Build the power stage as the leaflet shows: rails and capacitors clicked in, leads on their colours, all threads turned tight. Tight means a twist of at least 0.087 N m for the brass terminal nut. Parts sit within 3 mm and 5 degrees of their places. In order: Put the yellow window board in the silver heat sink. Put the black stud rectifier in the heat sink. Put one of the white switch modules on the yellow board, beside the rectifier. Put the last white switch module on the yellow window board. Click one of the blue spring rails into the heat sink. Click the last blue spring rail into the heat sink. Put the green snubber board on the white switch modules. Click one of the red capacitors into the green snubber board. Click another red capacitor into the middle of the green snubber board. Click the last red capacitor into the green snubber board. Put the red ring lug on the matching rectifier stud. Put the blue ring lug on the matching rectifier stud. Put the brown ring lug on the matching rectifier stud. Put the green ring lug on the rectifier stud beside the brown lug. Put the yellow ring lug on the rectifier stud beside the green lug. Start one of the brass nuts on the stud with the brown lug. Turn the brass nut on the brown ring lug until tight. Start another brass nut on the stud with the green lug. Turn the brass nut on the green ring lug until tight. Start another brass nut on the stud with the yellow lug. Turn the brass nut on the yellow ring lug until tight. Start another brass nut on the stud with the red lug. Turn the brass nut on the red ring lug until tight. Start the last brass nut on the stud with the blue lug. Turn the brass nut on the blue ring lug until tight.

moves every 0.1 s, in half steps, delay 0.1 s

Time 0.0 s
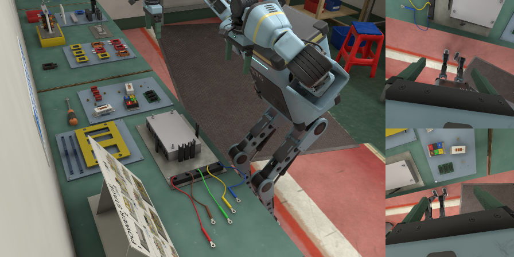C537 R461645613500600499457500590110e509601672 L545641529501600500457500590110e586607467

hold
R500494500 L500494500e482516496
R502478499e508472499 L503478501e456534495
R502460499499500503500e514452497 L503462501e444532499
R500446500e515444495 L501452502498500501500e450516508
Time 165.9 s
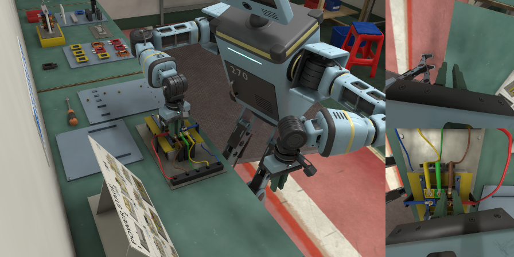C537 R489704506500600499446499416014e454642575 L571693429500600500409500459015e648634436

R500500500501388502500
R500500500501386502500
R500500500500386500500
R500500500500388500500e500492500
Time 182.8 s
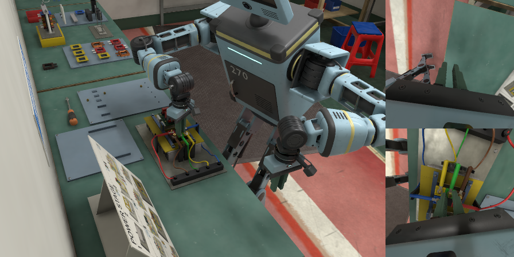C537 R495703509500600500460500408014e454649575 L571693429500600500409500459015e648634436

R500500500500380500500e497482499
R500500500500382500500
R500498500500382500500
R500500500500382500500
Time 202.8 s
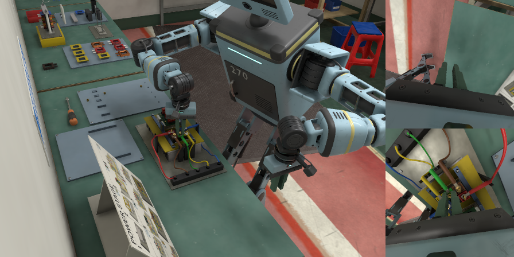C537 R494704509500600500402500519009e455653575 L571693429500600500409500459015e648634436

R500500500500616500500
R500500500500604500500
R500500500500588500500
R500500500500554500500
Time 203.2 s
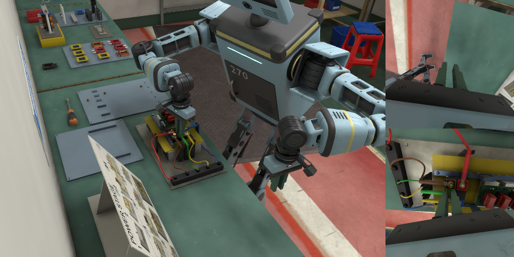C537 R494704509500600500443500582009e456656575 L571693429500600500409500459015e648633436

hold
hold
R500500500500502500510
R500500500500502500505
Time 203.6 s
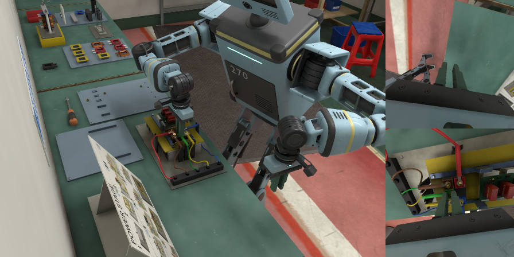C537 R494704509500600500451500587010e456656575 L571693429500600500409500459015e648633436

hold
hold
R500498500
R501482502
R499460504500498500500e493474498
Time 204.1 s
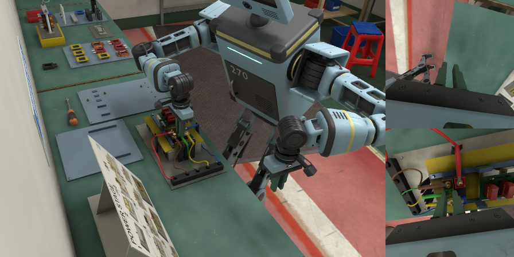C537 R494703509500600500451500587014e456656575 L571693429500600500409500459015e648633436

R490444520500488500500e484462514
R481436541500474500500
R466454572500456500500
R455488599500440500500
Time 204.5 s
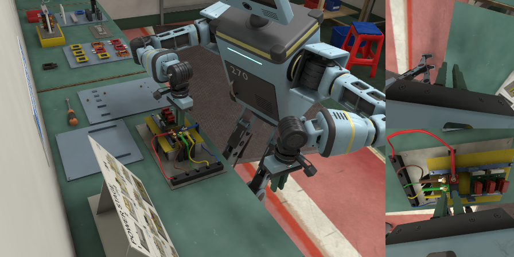C537 R492691515500600499439500579014e451649584 L571693429500600500409500459015e648634436

R450512614502432499500
R447520617502428499500
R447524619502426499500
R447524619502426499500e512484651
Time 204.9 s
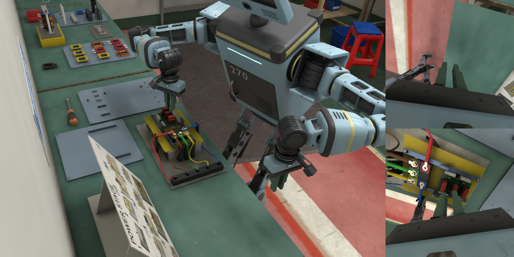C537 R480693540500600499408500539014e448649614 L571693429500600500409500459015e648634436

R447522617500428500500
R445522620500426500500
R448522616502428499500
R449520612502430499500
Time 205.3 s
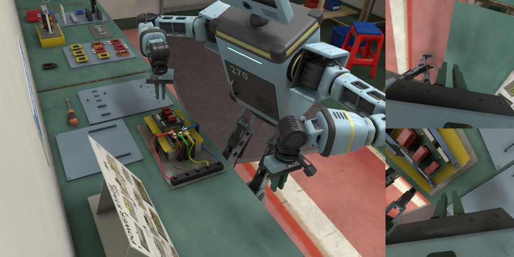C537 R469699566500600499401500484014e458644646 L571693429500600500409500459015e648634436

R450520609500432500500
R450522609500432500500
R451520607501432502500
R450520609501432502500
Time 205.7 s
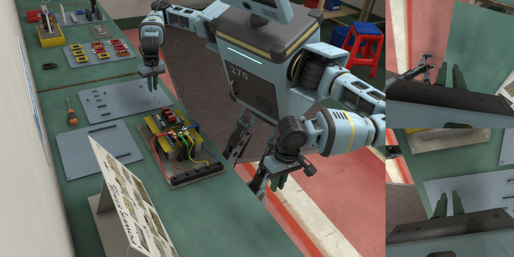C537 R458703591500600500422500438014e474636668 L571693429500600500409500459015e648634436

R451520607500434500500e570468558
R451520607500432500500e563472545
R451520605500434500500e552478532
R457524594502440499500
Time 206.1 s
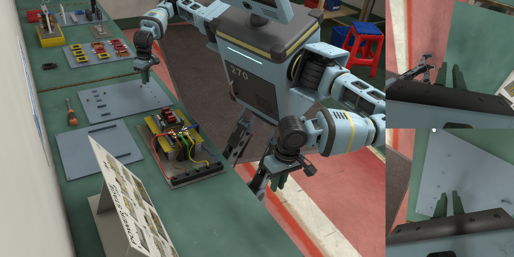C537 R447708614500600499461500408014e487629678 L571693429500600500409500459015e648634436

R465530579500450500500
R478536551501468502500
R491538522501486502500
R497524503
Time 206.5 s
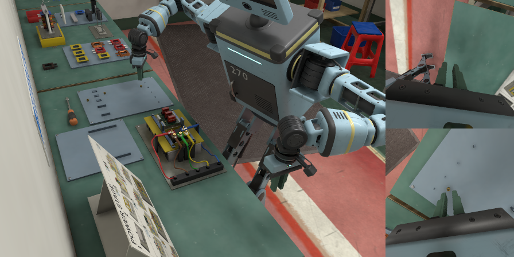C537 R441715629500600500491500400014e490628679 L571692429500600500409500459015e648634436

R500508500500498500500
hold
R500498500
R499502498500502500504
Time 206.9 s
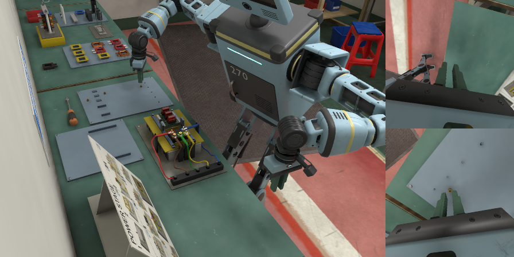C537 R441717629500600500492500400014e490628679 L571693429500600500409500459015e648634436

R499516498
R500528500500502500500
R498532501500502500500
R500528500500502500500
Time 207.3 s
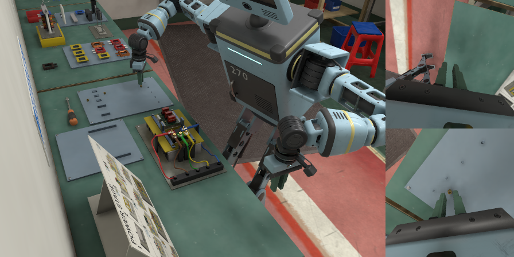C537 R441721629500600500491500400018e487629678 L571693429500600500409500459015e648634436

R500516500
hold
hold
R500500500500500500482
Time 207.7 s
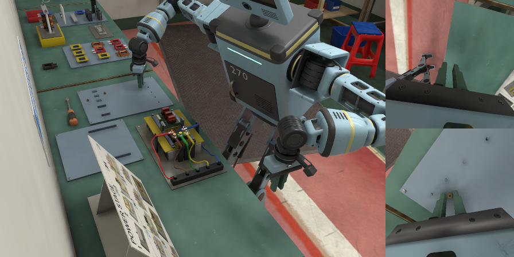C537 R441724629500600500490500401018e487629677 L571693429500600500409500459015e648634436

hold
hold
hold
hold
R500486500
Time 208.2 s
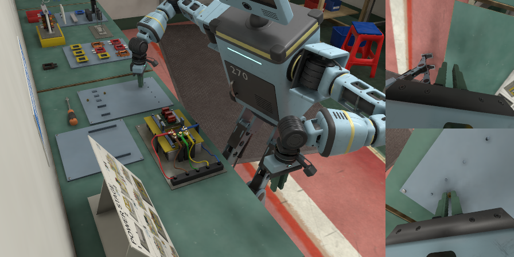C537 R441724629500600500490500401009e487629677 L571693429500600500409500459015e648634436

R499468498
R506444487500494500500e519496510
R515422471500486500500e519496510
R527424446500476500500e505500502
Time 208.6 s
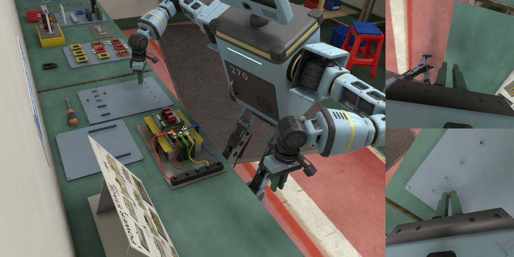C537 R442715627500600500493500400009e490628679 L571693429500600500409500459015e648634436

R542446417500464500500
R553466398500454500500
R553476394499450498500
R555484393499450498500
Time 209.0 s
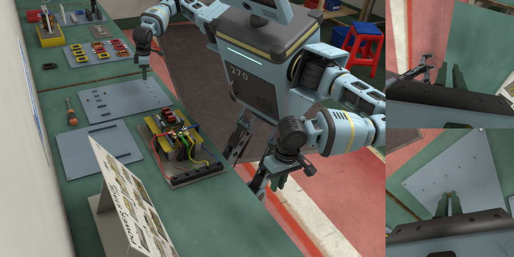C537 R451703609499600500522500402009e483631675 L571693429500600500409500459015e648634436

R557484388499450498500 L500500500
R556484390500450500500
R556484390500450500500e418542408
R556484390500450500500e420536391
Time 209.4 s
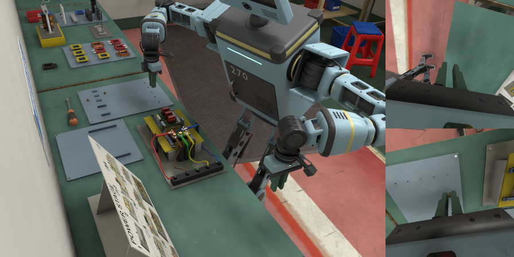C537 R463700584499600500558500418009e465640658 L571692429500600500409500459015e648634436

R554482391500450500500
R556484390499450498500
R556484390497450499500
R557482388498448501500
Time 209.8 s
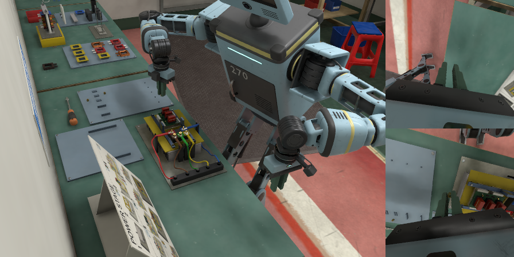C537 R476696560499600500584500446009e451647629 L571693429500600500409500459015e648634436

R556482390500450500500e477508353
R556482390500450500500e490500355
R556484390499450498500e505498360
R557486392499450498500
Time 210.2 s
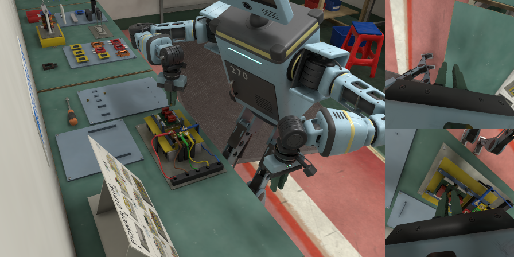C537 R489691533500600500599501486009e448648597 L571693429500600500409500459015e648634436

R555486393498452501500
R547506411498460501500
R534534435498470501500
R519550463497482499500
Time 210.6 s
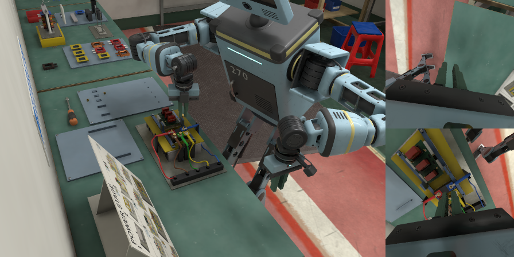C537 R499692515499600500599501515009e454649575 L571693429500600500409500459015e648634436

R507548485497492499500
R501534497
hold
hold
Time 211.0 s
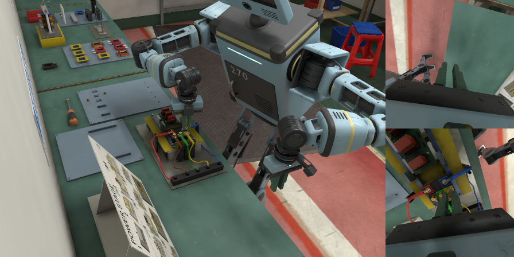C537 R500700511500600499598501521009e456653574 L571692429500600500409500459015e648634436

hold
R499506503
R499510503501500502500
R501512502
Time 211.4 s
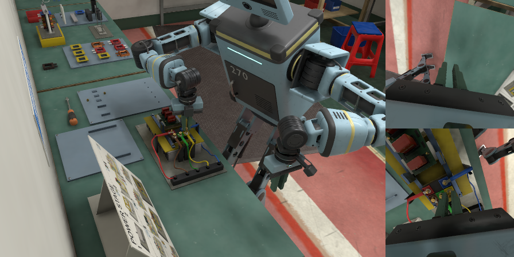C537 R500701512499600499598501521009e456654574 L571693429500600500409500459015e648634436

R500510500
R500512500
R500510500
hold
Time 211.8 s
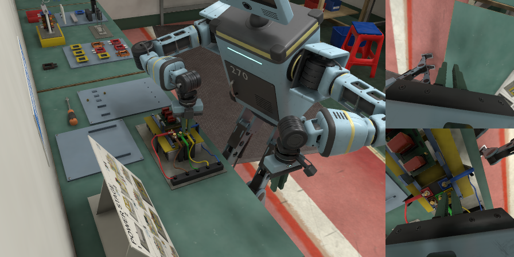C537 R500703512499600499598501521009e456655574 L571692429500600500409500459015e648634436

hold
R500506500500550500500
R500506500499600498500
R500506500499616498500e503516503
R500506500500620500500
